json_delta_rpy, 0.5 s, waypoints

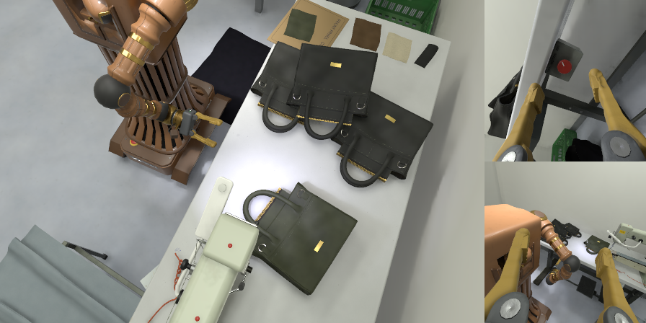R 354 -93 1238, -41 91 -7, 91 41 -7, 100. L 210 403 683, 0 100 0, 63 0 -77, 70. Camera 667 704 1750, -35 -15 -93, -41 91 1

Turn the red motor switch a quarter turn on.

{"done": true}
